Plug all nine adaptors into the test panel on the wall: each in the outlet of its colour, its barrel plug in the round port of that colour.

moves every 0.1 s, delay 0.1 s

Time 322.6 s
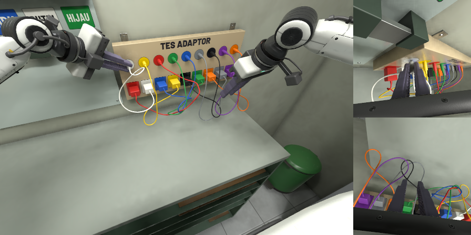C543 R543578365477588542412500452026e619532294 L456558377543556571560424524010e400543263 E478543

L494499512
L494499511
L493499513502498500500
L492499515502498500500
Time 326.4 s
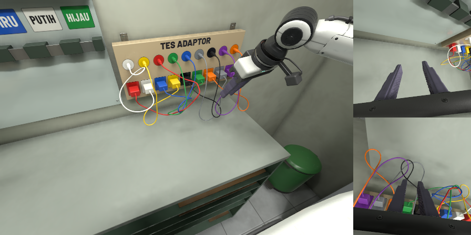C543 R543579365477588542412500452026e619532294 L378559311530573562574442533050e369541203 E478543

L470504480
L478503486499500501500
L486502491
L493501495
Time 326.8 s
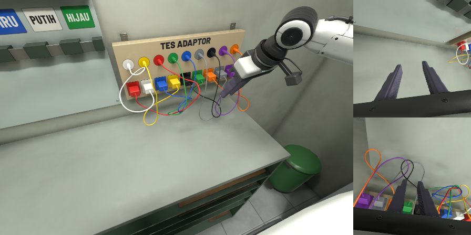C543 R543579365477588542412500452026e619532294 L366561303528574561575443534050e369541196 E478543

hold
hold
hold
hold
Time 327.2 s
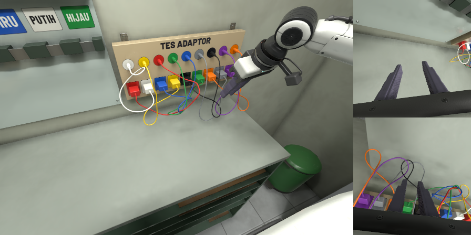C543 R543579365477588542412500452026e619532294 L365561302528574561575444534050e369541196 E478543

hold
hold
hold
hold
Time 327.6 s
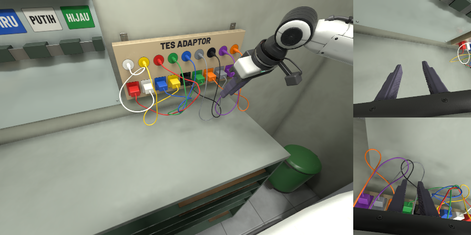C543 R543579365477588542412500452026e619532294 L365561302528574561575444534050e369541196 E478543

hold
hold
hold
hold
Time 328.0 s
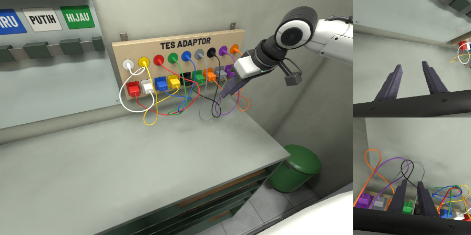C543 R543579365477588542412500452026e619532294 L365561302528574561575444534050e369541196 E478543

done
